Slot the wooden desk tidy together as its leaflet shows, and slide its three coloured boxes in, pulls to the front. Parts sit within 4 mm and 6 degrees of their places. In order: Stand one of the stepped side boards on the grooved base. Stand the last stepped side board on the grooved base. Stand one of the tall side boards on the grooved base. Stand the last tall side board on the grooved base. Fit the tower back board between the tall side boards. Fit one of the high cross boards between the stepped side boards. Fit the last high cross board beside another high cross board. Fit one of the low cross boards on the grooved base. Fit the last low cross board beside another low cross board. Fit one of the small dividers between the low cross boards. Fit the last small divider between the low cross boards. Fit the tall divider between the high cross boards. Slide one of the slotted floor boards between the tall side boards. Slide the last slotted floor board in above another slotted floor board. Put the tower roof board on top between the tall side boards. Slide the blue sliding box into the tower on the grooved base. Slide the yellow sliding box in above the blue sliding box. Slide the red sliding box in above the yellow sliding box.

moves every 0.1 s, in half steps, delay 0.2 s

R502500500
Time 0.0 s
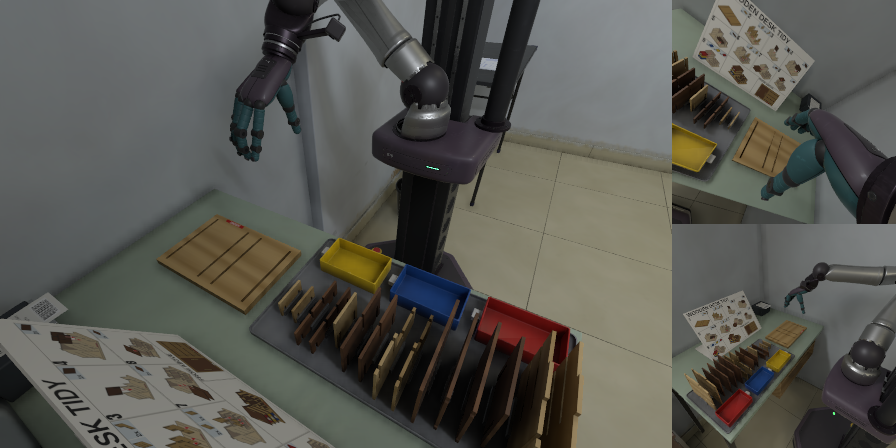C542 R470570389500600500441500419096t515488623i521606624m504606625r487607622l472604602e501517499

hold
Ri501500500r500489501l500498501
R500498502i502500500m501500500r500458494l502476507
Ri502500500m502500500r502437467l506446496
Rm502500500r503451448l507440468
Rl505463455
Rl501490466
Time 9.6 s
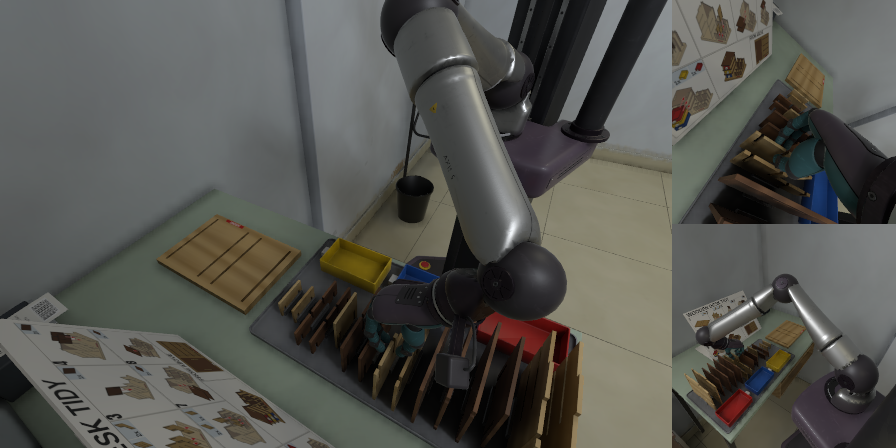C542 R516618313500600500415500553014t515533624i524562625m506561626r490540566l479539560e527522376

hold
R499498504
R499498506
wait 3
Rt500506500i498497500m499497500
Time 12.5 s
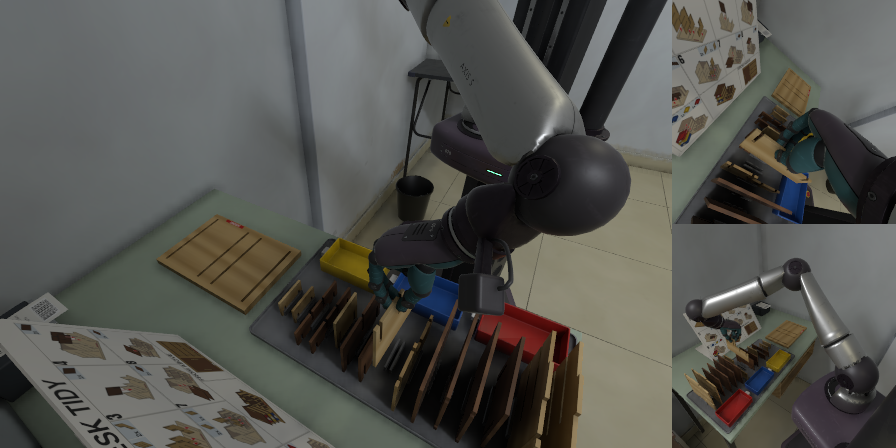C542 R516587313500600500415500553000t515541624i522556625m504556624r490540566l479539560e531508384

hold
hold
R479502516
R458506533
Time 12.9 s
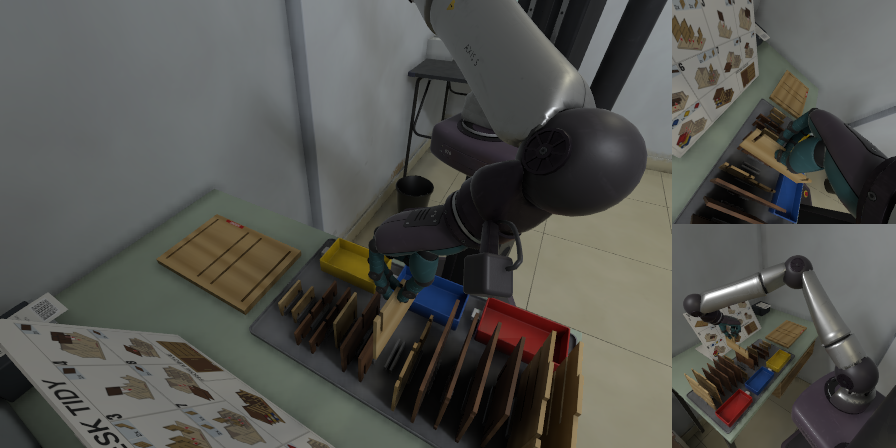C542 R516585313500600500415500553000t515541624i522556625m504556624r490540566l479539560e532507385

R425514554e470496545
R405518568e465496558
R393522578502498500500e462498565
R388522581e464498566
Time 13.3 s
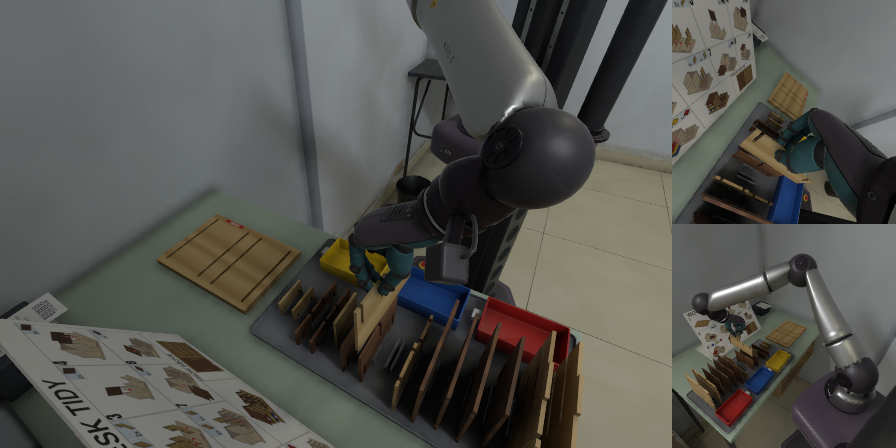C542 R506587320500600500415500553000t515541624i522556625m504556624r490540566l479539560e528506391

R386522584e468500563
R386522582500498500500e469502561
R386522582e471506559
R386522582502498500500e470510557
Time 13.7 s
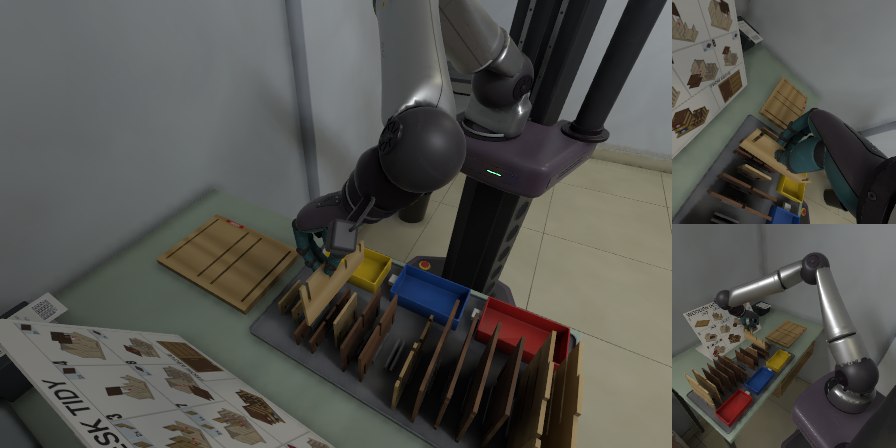C542 R487591333500600501415499552000t515541624i522556625m504556624r490540566l479539560e523506401

R386522584e470514553
R388522583502498500500e471516551
R388522581e473520548
R386522582500498502500e472524546
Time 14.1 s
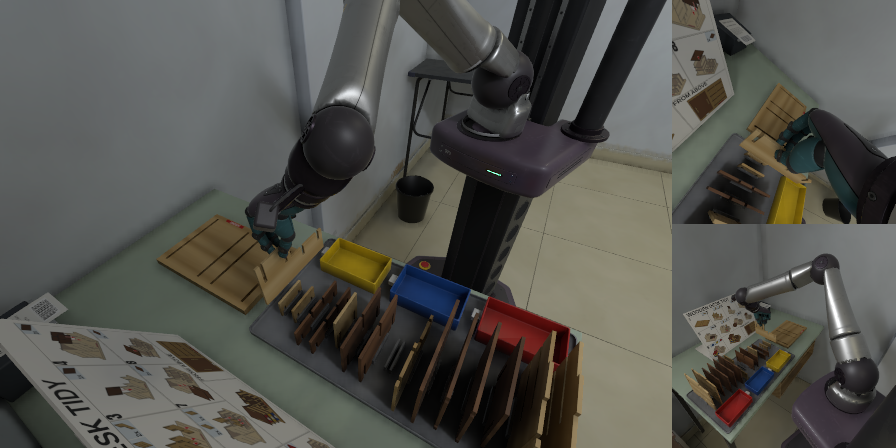C542 R469595346501600502414499551000t515541624i522556625m504556624r490540566l479539560e518508411

R386522582500498502500e472528542
R386522582e471532540
R388522581502498500500e470536536
R388522581e472540532
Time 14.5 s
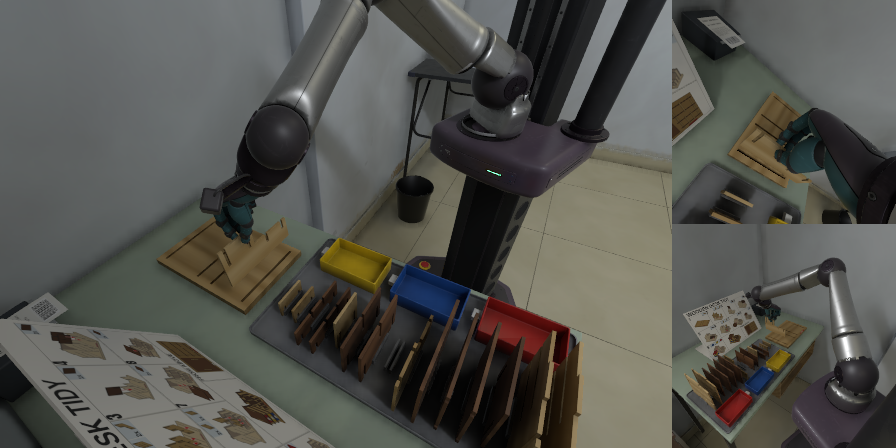C542 R450599359501600503414499551000t515541624i522556625m504556624r490540566l479539560e513512418

R388522581502498500500e471544530
R386524584502498502500e471550526
R386522582e470556522
R388524581500498502500
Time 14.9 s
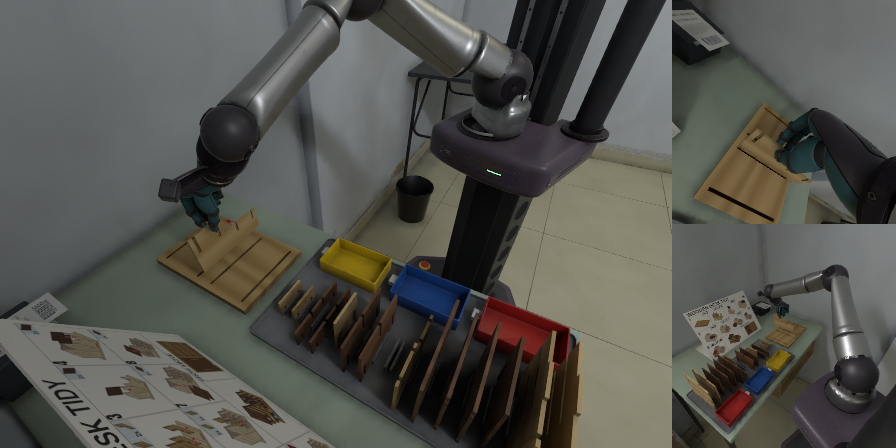C542 R431603372501600504413499549000t515541624i522556625m504556624r490540566l479539560e508519423

R389522579500498502500
R395524576
R411530566502498502500
R432534550
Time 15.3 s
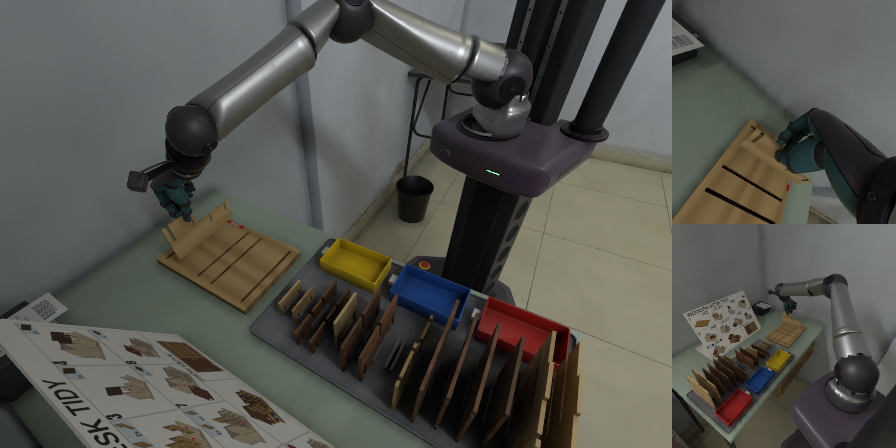C542 R412607385501600504413499549000t515541624i522556625m504556624r490540566l479539560e504529425

R461526530
R482514514
hold
hold
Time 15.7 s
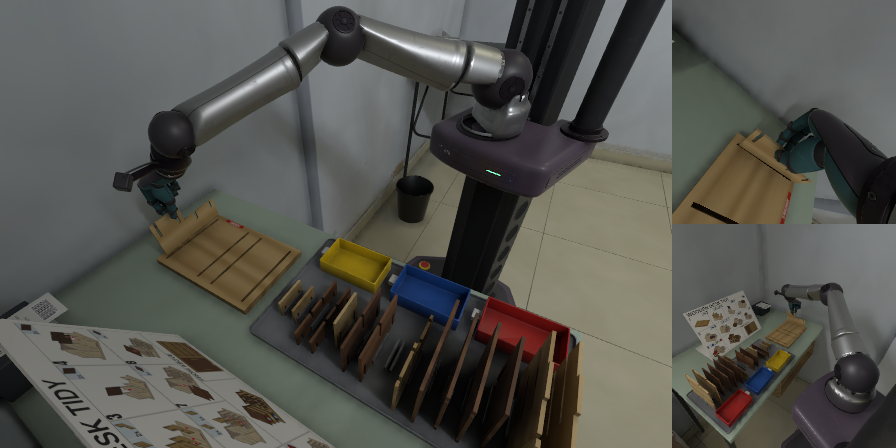C542 R403612392501600505412499548000t515541624i522556625m504556624r490540566l479539560e501536425

hold
hold
hold
R504496497
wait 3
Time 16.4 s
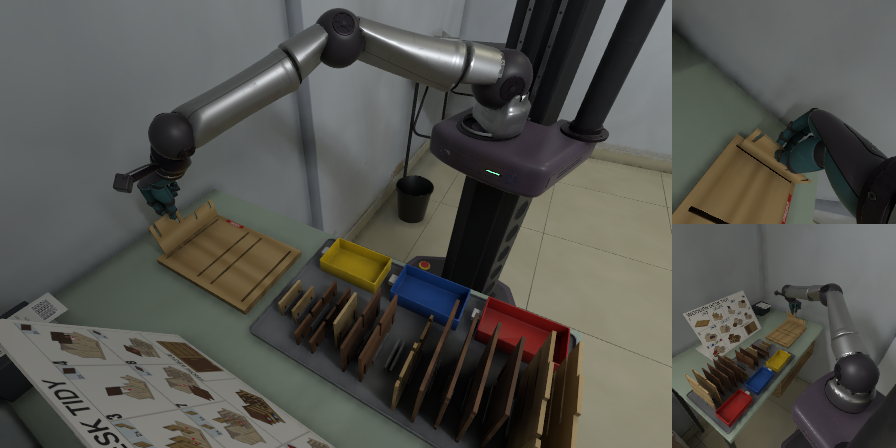C542 R403612392501600505412498548000t515541624i522556625m504556624r490540566l479539560e501537424

hold
R502502500500498500500
R502508500
R502510500500498502500e497512505
R502508500
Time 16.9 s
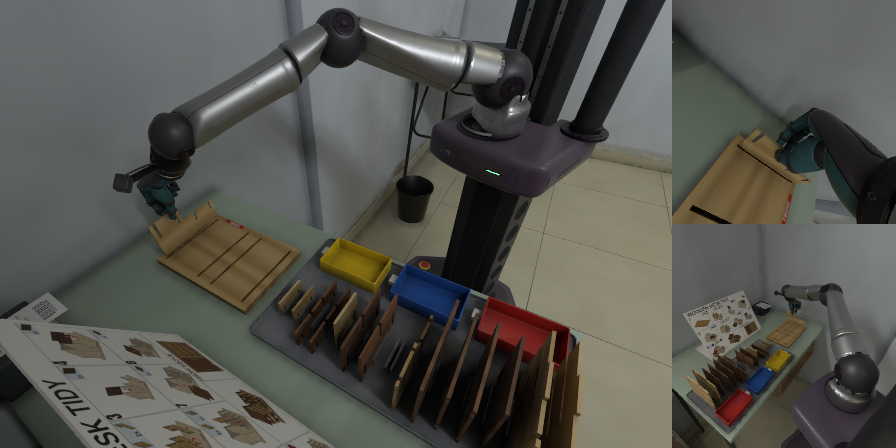C542 R403612391501600505412498547000t515541624i522556625m504556624r490540566l479539560e501537424

R502506500
hold
R504502499
R506500499
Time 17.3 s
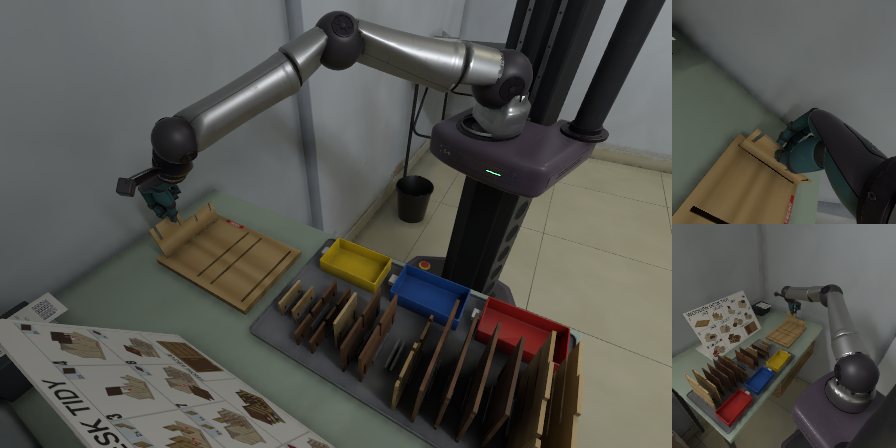C542 R403614391500600505412497547000t515541624i522556625m504556624r490540566l479539560e501538425

R508498498
R508498498
hold
R504500499
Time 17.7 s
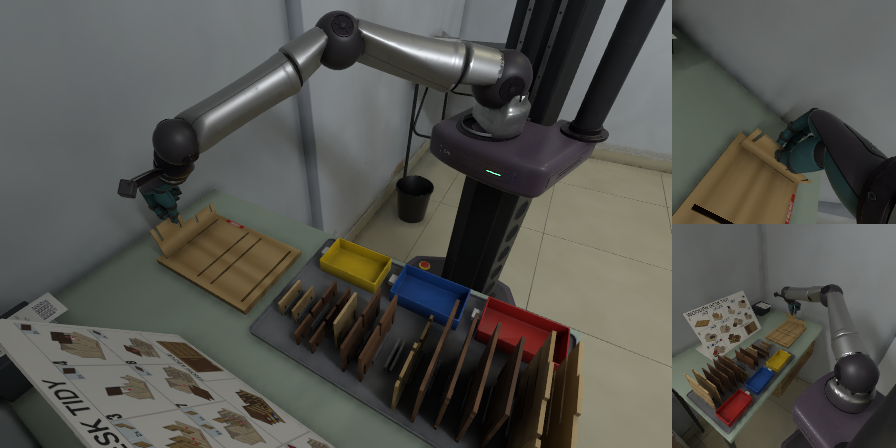C542 R404614391500600505412497547000t516541624i522556625m504555624r490540566l479539560e501538425

R500500500
R498502500
R498502500498500500500
R498504500
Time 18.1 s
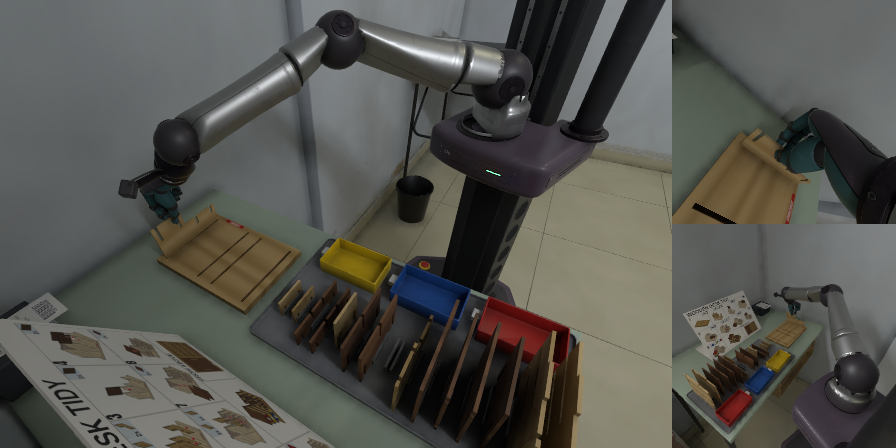C542 R403614391500600505412497547000t516541624i522556625m504555624r490540566l479539560e501538425

R500504502496500503500
R503506504495500503500
R505506505495500503500
R505506507495500503500
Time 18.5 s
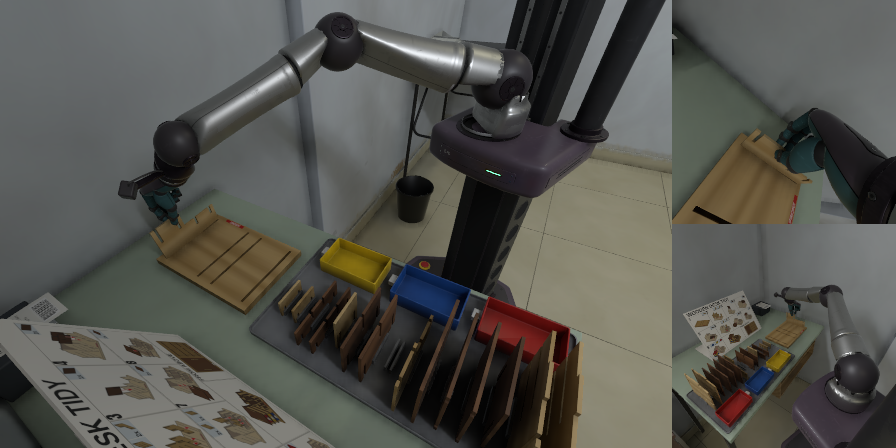C542 R403616391499600504412497547000t516541624i522556625m504555624r490540566l479539560e501538425

R505506505
hold
hold
hold
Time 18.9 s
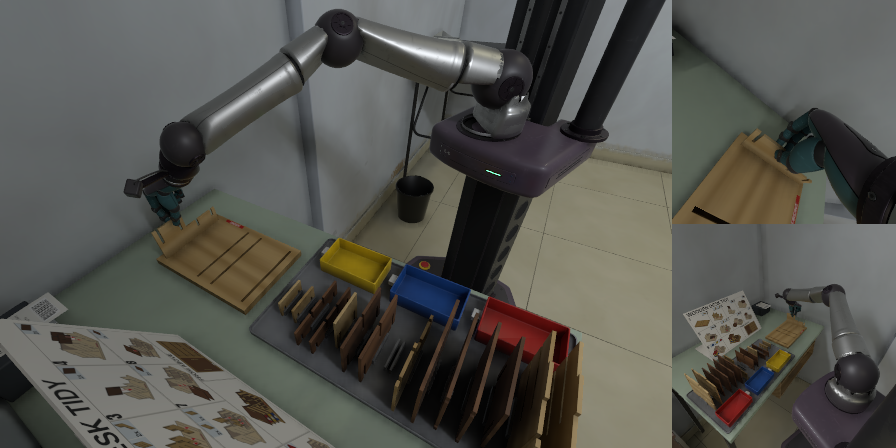C542 R403617392498600501412497547000t516541624i522556625m504555624r490540566l479539560e501537427

R502498502498500500500
R503500504496500499500
hold
hold
hold
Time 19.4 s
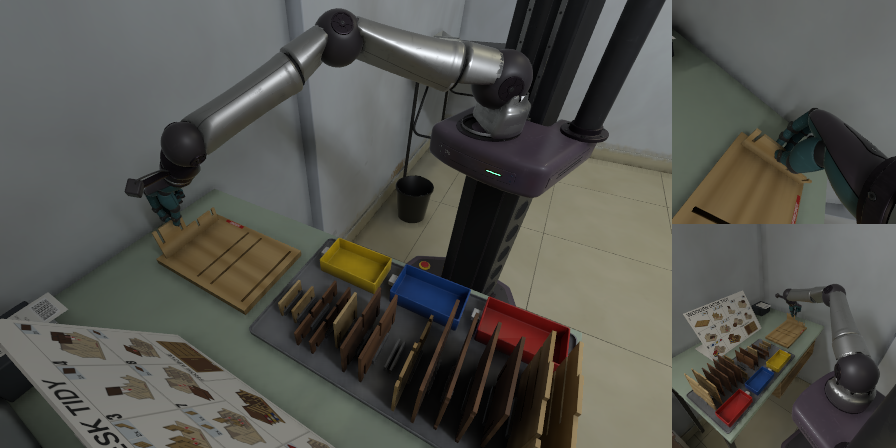C542 R403617392498600500412498547000t516541624i522556625m504555624r490540566l479539560e501537428

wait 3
R502500502
hold
hold
Rt499496500i500503500m500503500
R502500502
Rt499496499i499503500m501503500
Rt499497500i500503500m500503500
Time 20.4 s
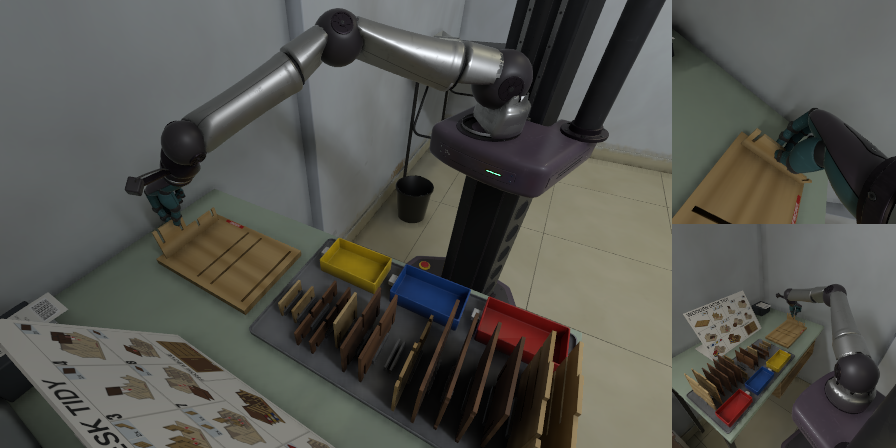C542 R403617392498600499412499547003t515539624i522558625m504557624r490540566l479539560e501538429

Rt499499500i500502500
Rt499501501i500501500m500501501
hold
hold
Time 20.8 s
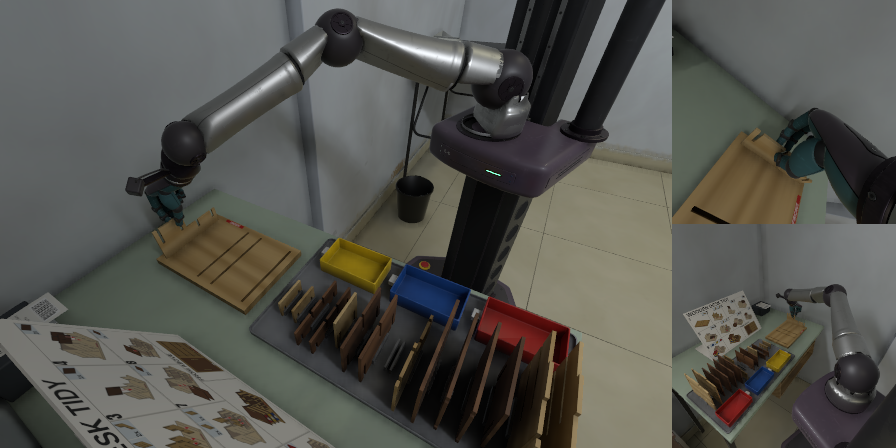C542 R403617392498600499412499547010t514536624i521561625m504560624r490540566l479539560e501538429

hold
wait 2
R502472500t501495500i503500500m502501500
R507448496
R531424482500500498500i502500500
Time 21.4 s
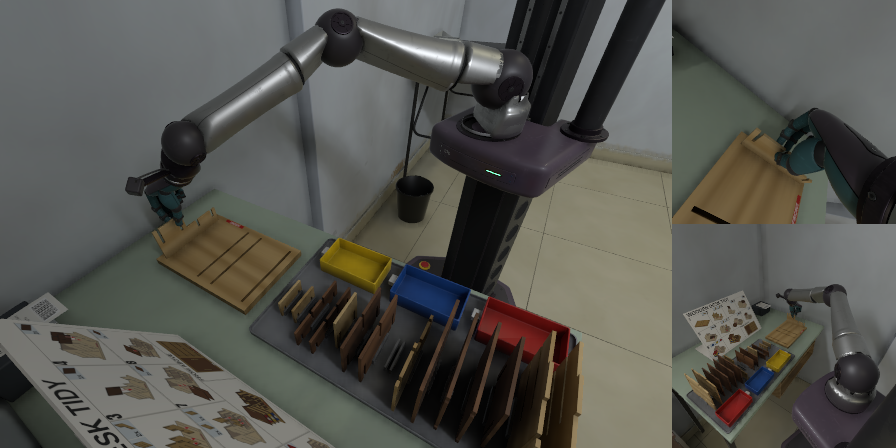C542 R403617392498600499412499547008t514537624i521561625m504560625r490540566l479539560e501537429

R558422462e522438506
R586444442497500496500
R604472429497502495500
R615494422
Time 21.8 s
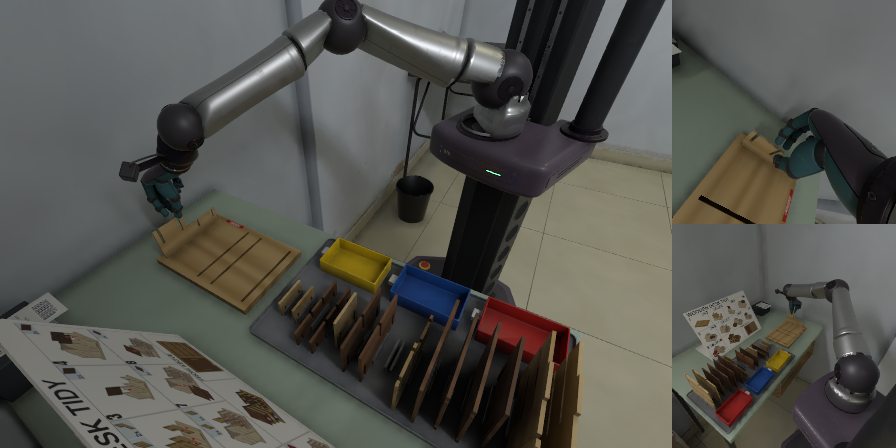C542 R409606388499600499412499547013t515532624i524561625m506561625r490540566l479539560e504528430

R620502417496502493500e520458480
R623504419496502493500e518464478
R621504419496502493500e517470474
R621504419498502492500e516474468
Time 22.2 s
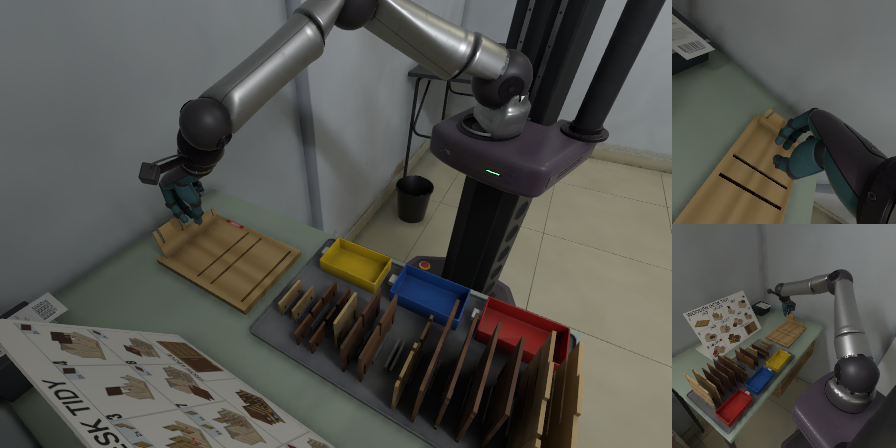C542 R427605375502600497412503548014t515532624i524561625m506561625r490540566l479539560e508519427

R621506419499502494500e515478462
R621506419499502494500e515482460
R621506419497502495500e514484457
R621506419496502493500e513488455
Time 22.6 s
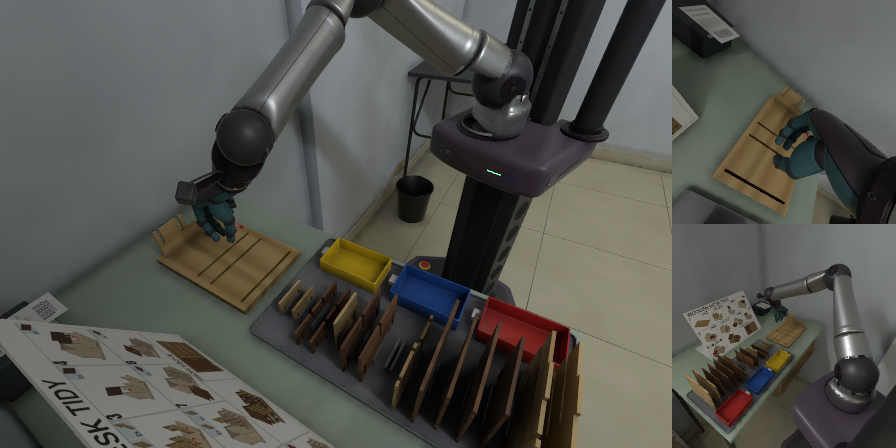C542 R447606362505600496413506549014t515532624i524561625m506561625r490540566l479539560e511515422

R619504420496502493500e515492450
R621504419496502493500e514496446
R619504421498502492500e513500444
R621506421496502493500e515502440
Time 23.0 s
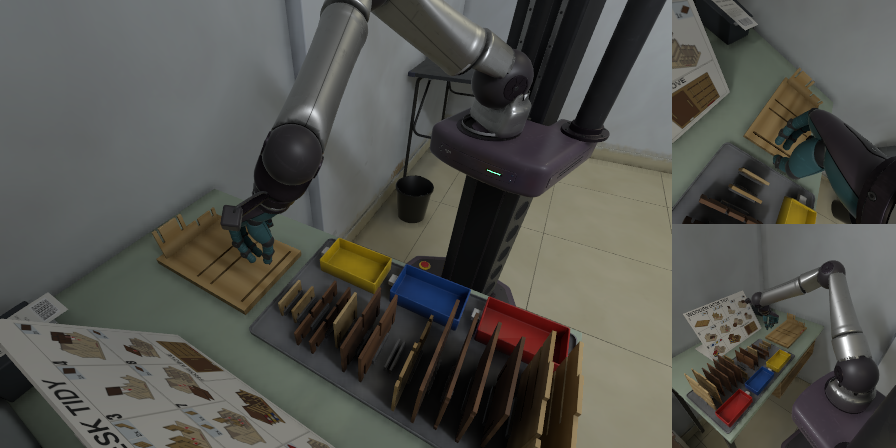C542 R464607350508600494414510550014t515532624i524561625m506561625r490540566l479539560e513513416

R619506420497502495500e514506436
R621506419497502495500e515510434
R619506420497502495500e517512431
R619506421498502492500e521516429
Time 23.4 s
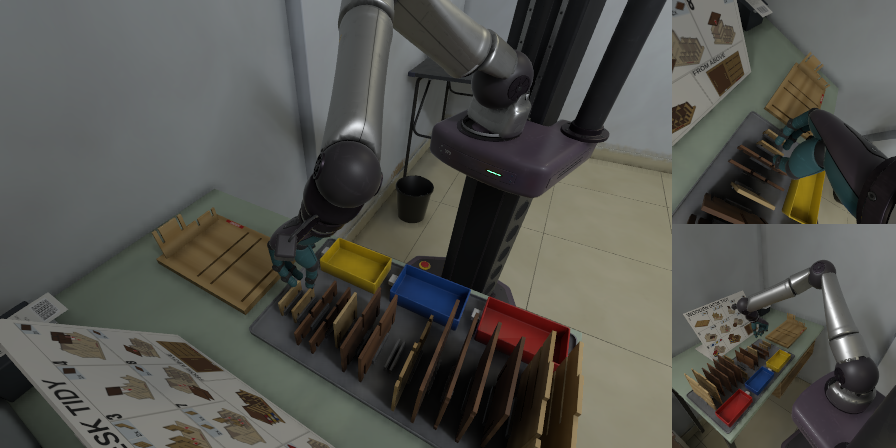C542 R486608335511599492415514551014t515532624i524561625m506561625r490540566l479539560e516513404

R621506421496502493500e524518426
R619504420497502495500e528520423
R617506424497502495500e530522425
R599510436e526524434
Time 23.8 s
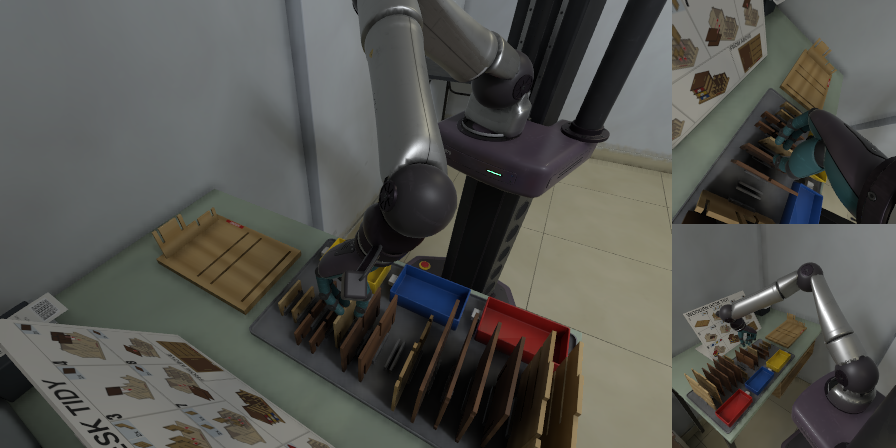C542 R506609321515598491416518552014t515532624i524561625m506561625r490540566l479539560e520516392

R576512450499502496500
R545510471
R522504488
R508500498498500498500
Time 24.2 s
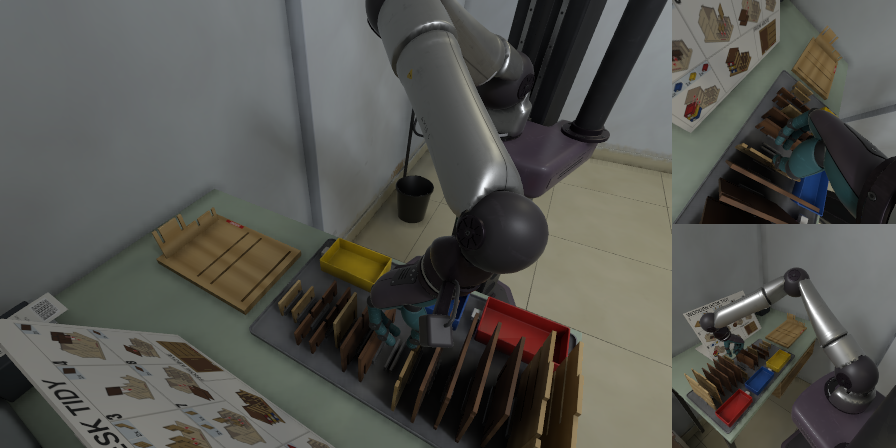C542 R520611311517598490417520552014t515532624i524561625m506561625r490540566l479539560e523518384

R502498502
hold
hold
R498510502
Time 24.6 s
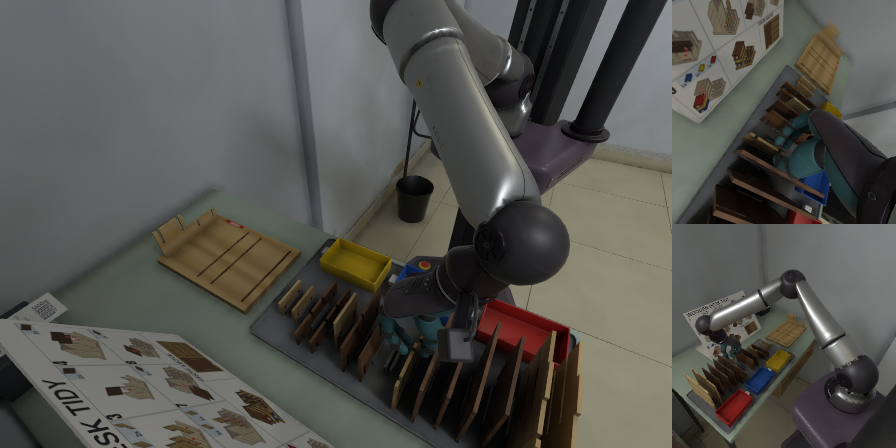C542 R523611309518598489417521553014t515532624i524561625m506561625r490540566l479539560e524519382

R496522503
R496528503
R498528502
R500524502
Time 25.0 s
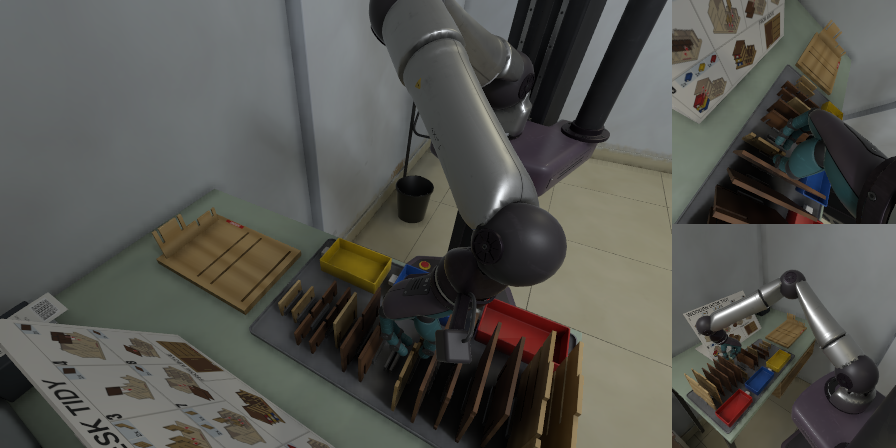C542 R523614309518598489417521552014t515532624i524561625m506561625r490540566l479539560e523520381

R501520504
R501512504
hold
hold
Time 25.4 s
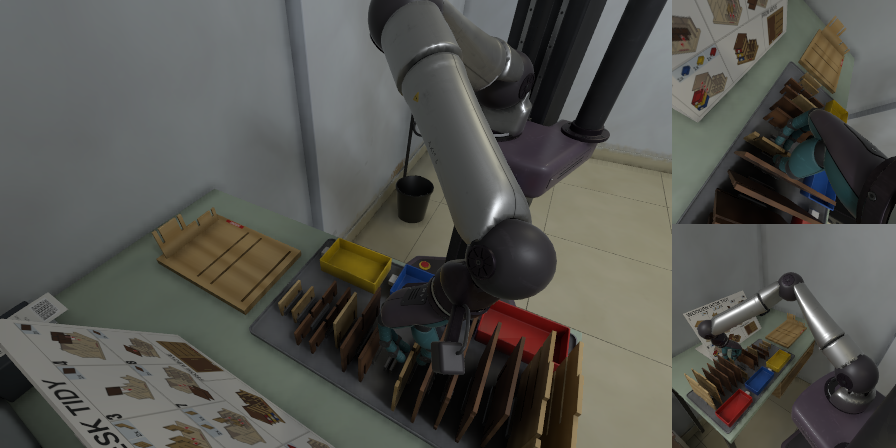C542 R522618309518598489417521552014t515532624i524561625m506561625r490540566l479539560e523522380

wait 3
R498498502
hold
hold
R499498504t501507499i498497500m499495499
hold
Rt501507500i498497500m499495499
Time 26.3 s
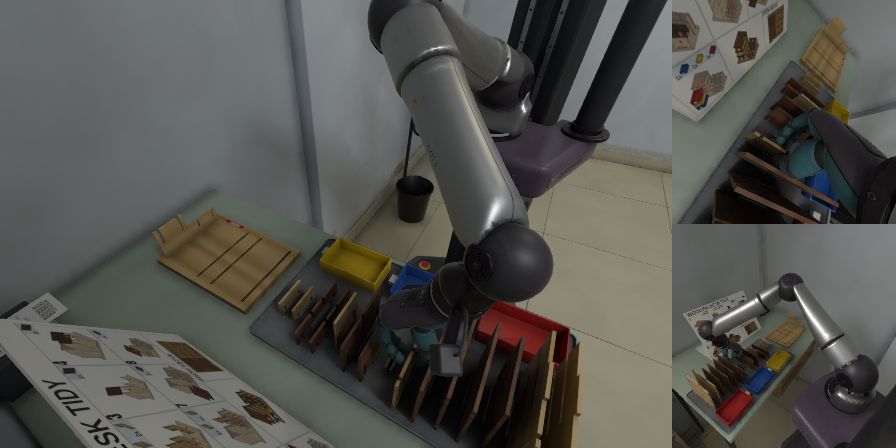C542 R522618309518598489417521552013t515533624i524561625m506561625r490540566l479539560e523522380

Rt501506499i499496499m499495498
Rt501508499i499495499m499495498
Rt501510497m499494497
Rt501512496i499495498
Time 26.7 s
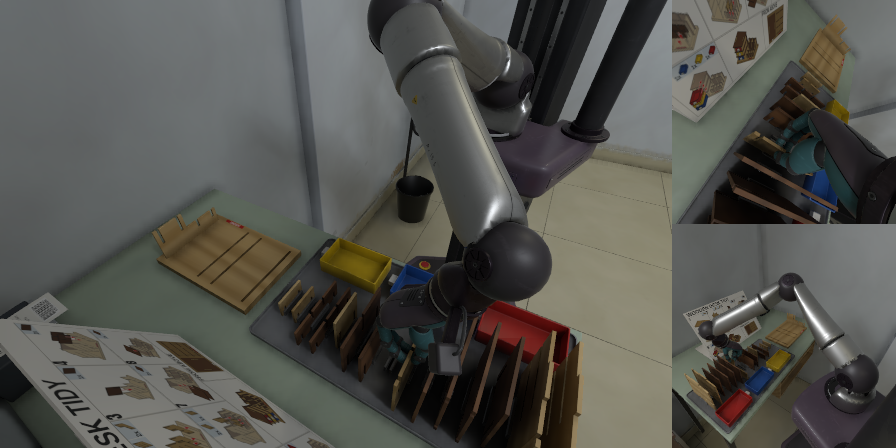C542 R522618309518598489417521552002t516539624i522557625m504556624r490540566l479539560e523522380

Rt500512496i499494498m500494497
Rt500513496m501494497
Rt501513495i500494498
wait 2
R500482502
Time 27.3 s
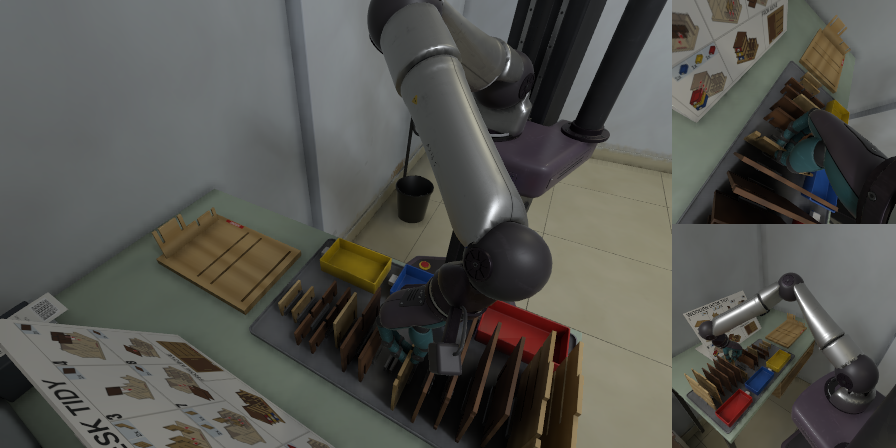C542 R522618309518598489417521552001t515540624i521556625m504556624r490540566l479539560e523522380

R500462502e502486510
R500430502e505472517
R500404502e511460522
R500388502e515452526
R500384502e517452525
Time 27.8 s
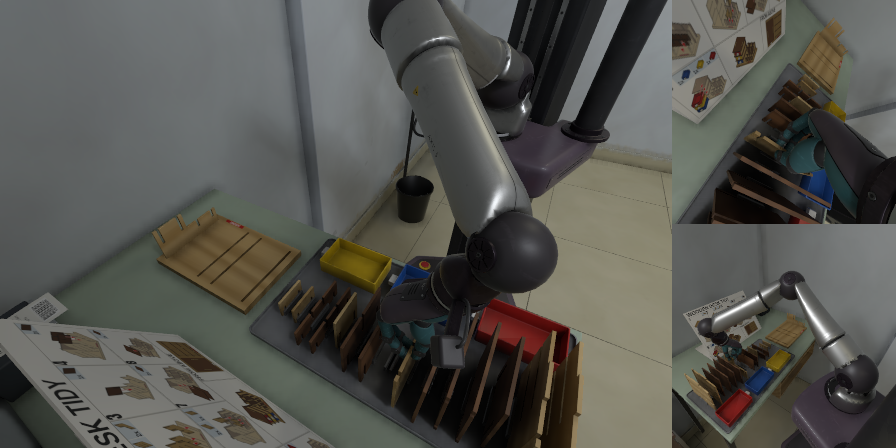C542 R522611309518598489417521552000t516541624i521557625m504556624r490540566l479539560e524518383

R501398504e516460521
R501420504e513470516
R501450504
R500474502
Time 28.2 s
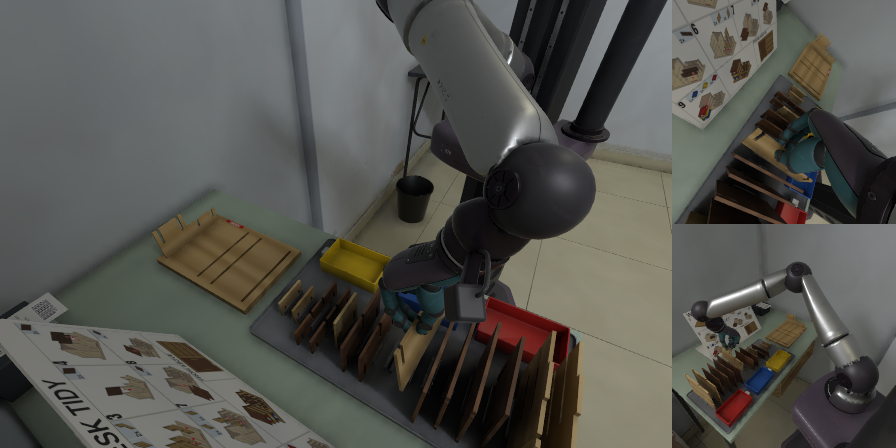C542 R522594309518598489417521552000t516541624i521557625m504556624r490540566l479539560e527511387

hold
hold
hold
R481500516500498502500
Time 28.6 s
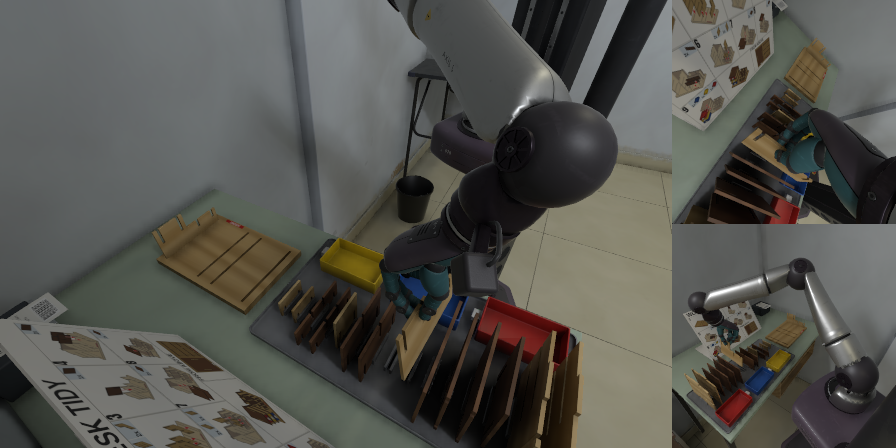C542 R522589309518598489417521552000t516541624i521557625m504556624r490540566l479539560e527509387

R458504533
R429510553503498504500e476496543
R407514567503498504500e470496555
R397516577505498503500e467498561
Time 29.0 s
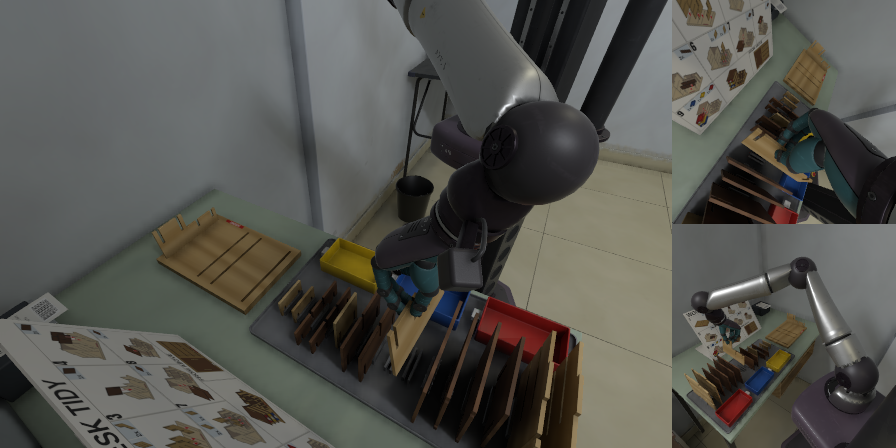C542 R518590312517598489417520552000t516541624i521557625m504556624r490540566l479539560e527509389

R390516581503498504500e470498563
R390518583505498503500e474500562
R388518581503498505500e475502560
R390518581505496505500e476504556
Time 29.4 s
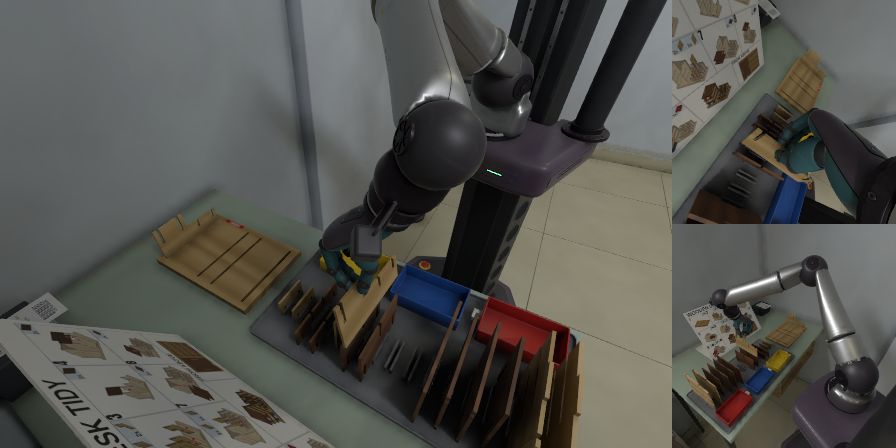C542 R499593325515599492416517551000t516541624i521557625m504556624r490540566l479539560e521508401

R390516581e476506554
R390516581505498503500e478510551
R388518581503498505500e479514549
R390518581503498505500e479516547
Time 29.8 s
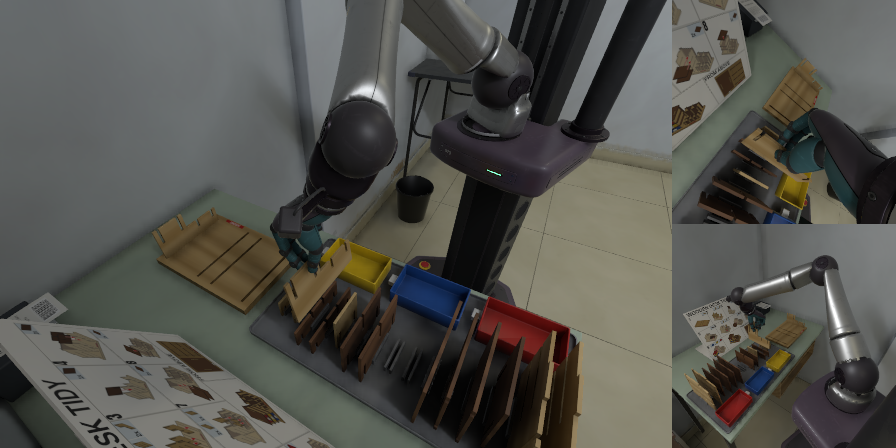C542 R481596338513599495415514550000t516541624i521557625m504556624r490540566l479539560e517509410

R390516581503496505500e478518543
R390516581505496505500e478522541
R390518581
R389518579503498505500
